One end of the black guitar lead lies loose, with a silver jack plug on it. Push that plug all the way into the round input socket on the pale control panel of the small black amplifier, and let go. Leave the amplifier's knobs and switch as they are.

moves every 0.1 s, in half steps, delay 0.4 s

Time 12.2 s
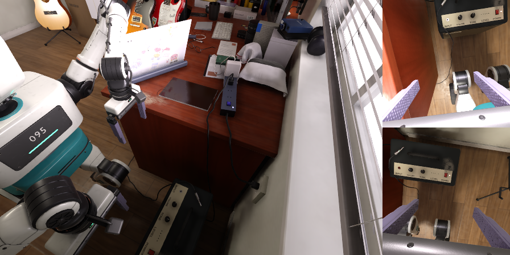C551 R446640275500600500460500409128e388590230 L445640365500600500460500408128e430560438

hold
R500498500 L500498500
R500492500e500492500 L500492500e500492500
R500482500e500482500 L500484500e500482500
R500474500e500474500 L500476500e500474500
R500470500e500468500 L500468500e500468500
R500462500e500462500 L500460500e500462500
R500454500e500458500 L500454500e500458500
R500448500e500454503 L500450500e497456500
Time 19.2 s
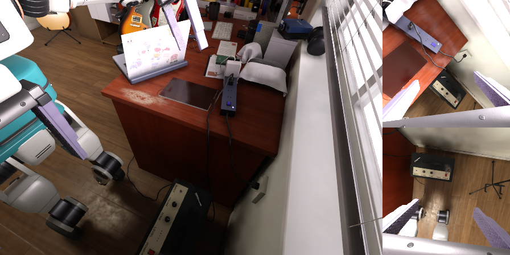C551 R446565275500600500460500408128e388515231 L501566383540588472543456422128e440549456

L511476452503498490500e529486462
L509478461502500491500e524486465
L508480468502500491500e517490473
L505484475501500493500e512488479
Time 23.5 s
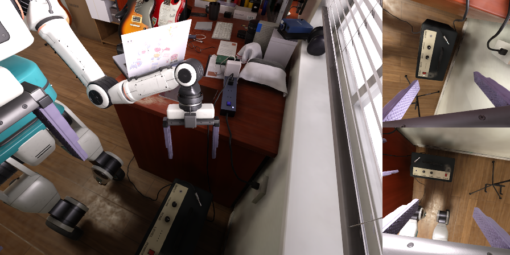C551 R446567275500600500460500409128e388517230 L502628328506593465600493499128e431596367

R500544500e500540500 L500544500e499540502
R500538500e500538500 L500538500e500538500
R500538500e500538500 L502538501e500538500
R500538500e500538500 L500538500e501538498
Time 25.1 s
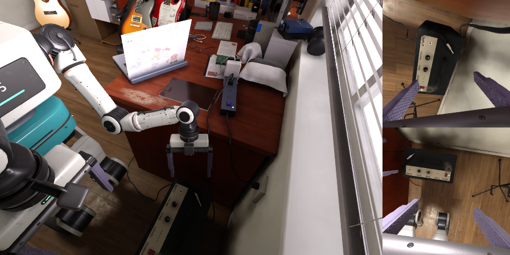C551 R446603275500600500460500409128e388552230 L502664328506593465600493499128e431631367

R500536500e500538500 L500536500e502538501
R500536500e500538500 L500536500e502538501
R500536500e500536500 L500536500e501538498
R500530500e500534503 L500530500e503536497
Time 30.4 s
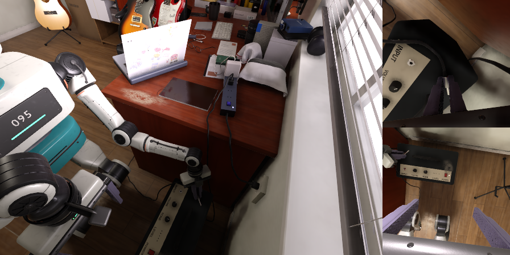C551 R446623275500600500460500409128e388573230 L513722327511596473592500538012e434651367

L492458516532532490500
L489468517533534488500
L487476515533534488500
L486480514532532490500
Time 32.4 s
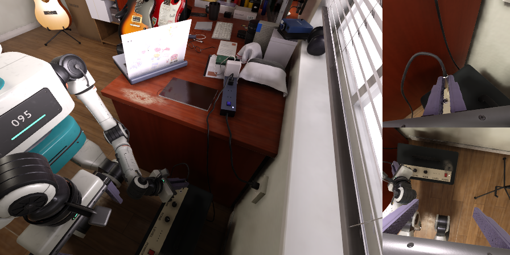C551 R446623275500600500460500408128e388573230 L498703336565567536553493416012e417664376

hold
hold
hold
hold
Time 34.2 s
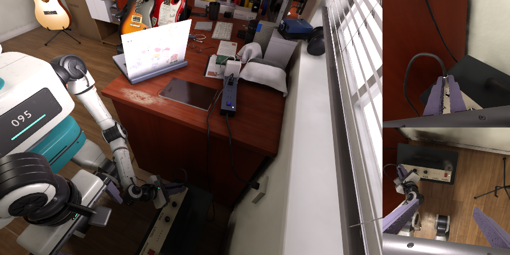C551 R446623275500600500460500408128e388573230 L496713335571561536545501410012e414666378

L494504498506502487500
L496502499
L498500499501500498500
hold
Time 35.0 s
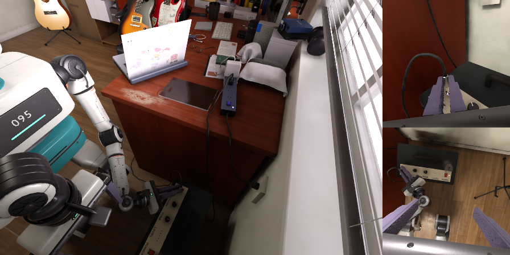C551 R446623275500600500460500408128e388573230 L493714334583539541544500410012e412666374

L500532500
L500536500
L500534500
L500524500
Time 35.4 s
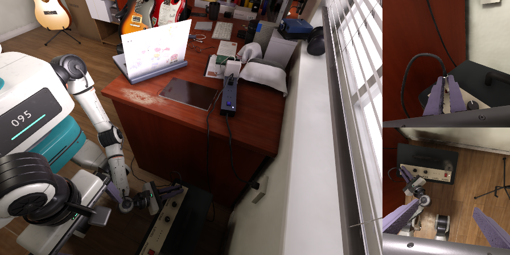C551 R446623275500600500460500408128e388573230 L493716334583538541544500410012e412665372

hold
hold
hold
L500510500
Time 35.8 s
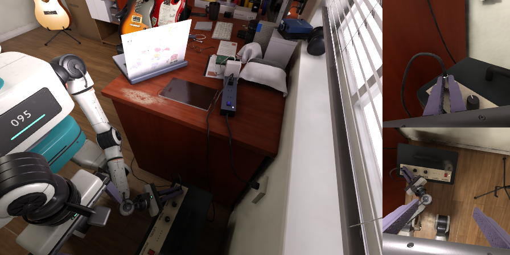C551 R446623275500600500460500408128e388573230 L493719334583536542545500411012e412664369

L500500500
L500498500
hold
hold
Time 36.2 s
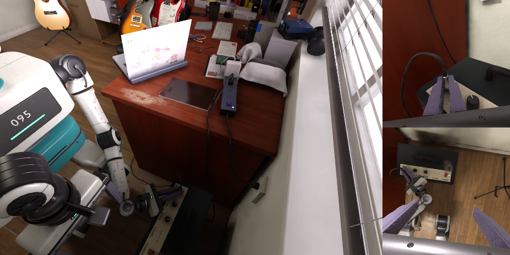C551 R446623275500600500460500408128e388573230 L493719334583536542545500411012e412664369

hold
L500498500500500500517
hold
hold
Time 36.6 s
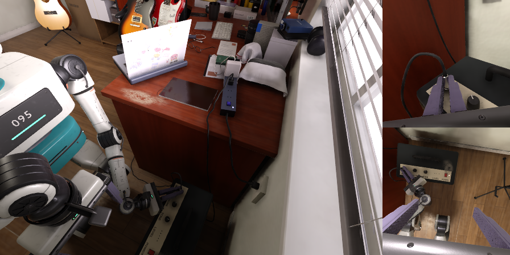C551 R446623275500600500460500409128e388573230 L493719334583539541544500410012e412665371

hold
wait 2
L487492494499500502500
L466478485499500504500
L452464476496500507500
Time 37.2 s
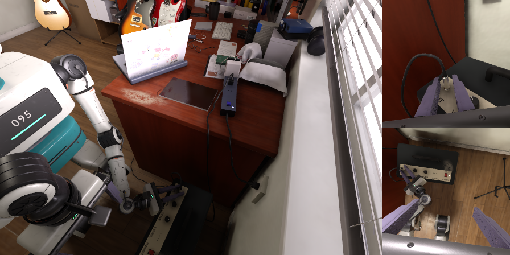C551 R446623275500600500460500408128e388573230 L493719334583539541544500410029e412665371

L449450473493498512500e488506508
L452444476492498516500e498504509
L461444481491500521500e498502506
L475460490493500518500e499500502
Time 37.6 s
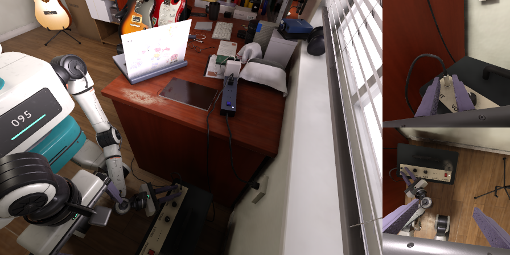C551 R446623275500600500460500408128e388573230 L488715332582541540544500410029e410666372

L490482497498500509500
hold
hold
hold
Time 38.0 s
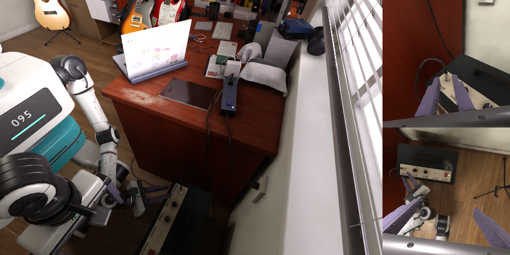C551 R446623275500600500460500408128e388573230 L479703327575555537544500410029e408667374

hold
hold
hold
hold
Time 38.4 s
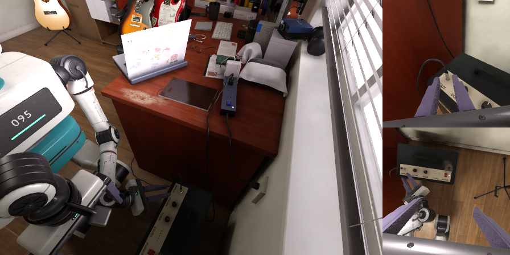C551 R446623275500600500460500409128e388573230 L478702327574556537544501410029e408667374

hold
hold
hold
hold
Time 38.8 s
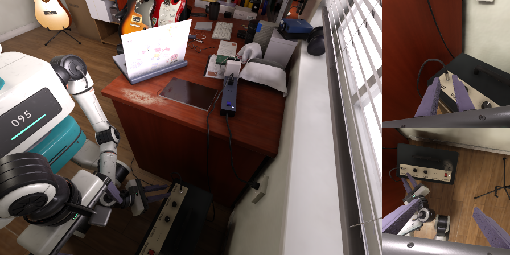C551 R446623275500600500460500409128e388573230 L478702327574556537544501410029e408667374

hold
hold
hold
hold
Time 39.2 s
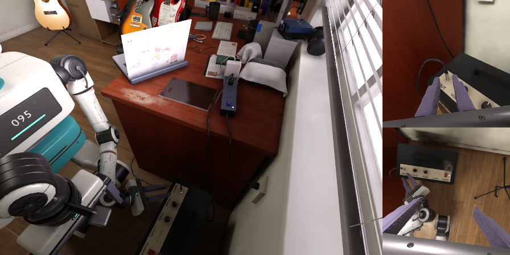C551 R446623275500600500460500409128e388573230 L478702327574556537544501410029e408667374

done
